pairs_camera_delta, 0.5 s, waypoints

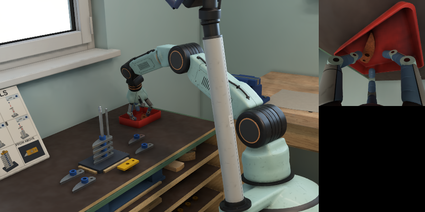R -89 33 1965, 11 76 64, -98 -3 20, 54, tips 0 -34 147, 32 19 147, -29 17 147. Base. Camera 707, -4 -95 -32

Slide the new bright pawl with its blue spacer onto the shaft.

position x=-9 y=+21 z=-196 rotation rx=-16.6 ry=+17.2 rz=+13.5 grip=+1 thumb thumb_x=+0 thumb_y=-1 thumb_z=-1 index index_x=-2 index_y=-1 index_z=-1 middle middle_x=-1 middle_y=+1 middle_z=+0 | base forward=+0 left=+0 turn_left=+0.0
